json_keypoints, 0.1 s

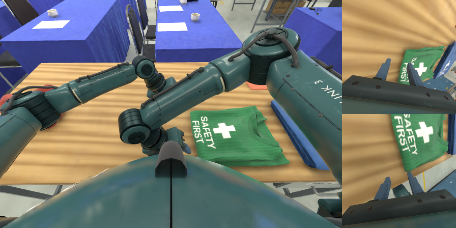R 282 -29 887, 7 -52 -85, 1 -85 53, 46. L 484 -18 886, 0 -51 -86, 0 -86 51, 44. Base. Head 0 52. Camera 104 0 1314, 62 0 -79, 0 -100 0
{"right": {"points": [272.9, 33.9, 988.7, 281.1, -1.2, 869.6, 282.1, -57.0, 904.2]}, "left": {"points": [484.6, 42.7, 989.3, 484.2, -45.8, 902.1, 484.5, 9.7, 869.5]}, "base": [0.0, 0.0, 0.000], "head": [0.001, 0.907]}

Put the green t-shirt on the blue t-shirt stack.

{"right": {"points": [269.1, 33.0, 962.1, 281.3, -17.1, 848.9, 282.2, -67.9, 890.5]}, "left": {"points": [484.6, 45.1, 961.5, 484.1, -55.5, 888.4, 484.4, -5.4, 847.9]}, "base": [0.1, -0.1, 0.000], "head": [0.002, 0.907]}
